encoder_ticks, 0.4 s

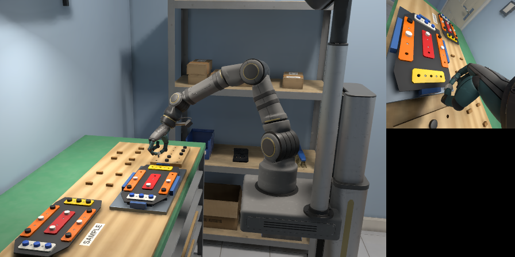R joints 49 23 33 103 30 45 -84, 500 -63 75, 0 0 -100, 72 70 0, 4, tips 15 27 90, 15 51 92, 5 37 53. Torso joints 496. Base. Camera 155 1283 608, 15 -94 -30, -99 -16 1
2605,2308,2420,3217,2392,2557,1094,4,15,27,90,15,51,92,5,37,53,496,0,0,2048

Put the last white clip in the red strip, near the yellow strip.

2518,2230,2475,3335,2434,2441,1180,0,16,34,87,16,44,88,5,37,53,496,0,0,2048
